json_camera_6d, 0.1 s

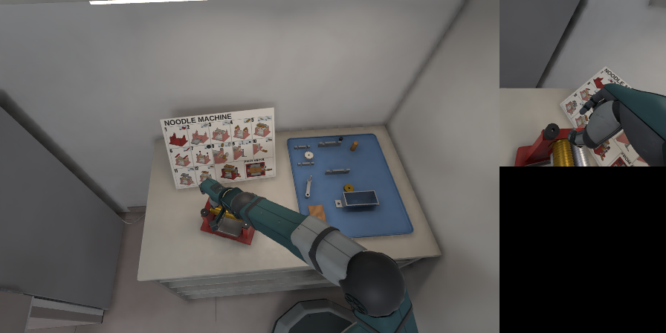R -141 108 919, -25 41 87, -57 -79 21, 24, tips 15 20 124, 15 74 126, 6 43 74. Base. Camera 1012, 0 -53 -85
{"arm": {"position": [-0.141, 0.108, 0.919], "rotation": [-0.780, 0.447, -0.439, -0.572, -0.793, 0.210], "gripper": 0.024, "thumb": [0.015, 0.020, 0.124], "index": [0.015, 0.074, 0.126], "middle": [0.006, 0.043, 0.074]}, "base": [0.000, 0.000, 0.000]}

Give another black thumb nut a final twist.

{"arm": {"position": [-0.137, 0.089, 0.929], "rotation": [-0.596, 0.761, -0.258, -0.799, -0.594, 0.096], "gripper": 0.024, "thumb": [0.015, 0.020, 0.125], "index": [0.015, 0.074, 0.126], "middle": [0.006, 0.043, 0.074]}, "base": [0.000, 0.000, 0.000]}
